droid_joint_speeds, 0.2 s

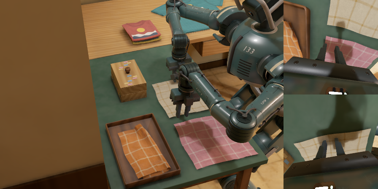R joints 87 60 -92 137 -94 88 -13, 306 -199 23, 0 0 -100, -100 0 0, 27. L joints 88 33 -83 116 85 -96 -8, 400 89 71, 10 1 -100, -100 -1 -10, 26. Torso joints 258. Base. Camera 835 1088 1062, -20 -75 -63, -96 28 -3

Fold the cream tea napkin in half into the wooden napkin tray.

[0.00, 0.00, 0.00, 0.00, 0.00, 0.00, -0.01, 0.76, -0.06, -0.38, -0.01, 0.16, 0.11, -0.06, 0.55, 0.76, 0.001, 0.000, 0.000, 0.00]
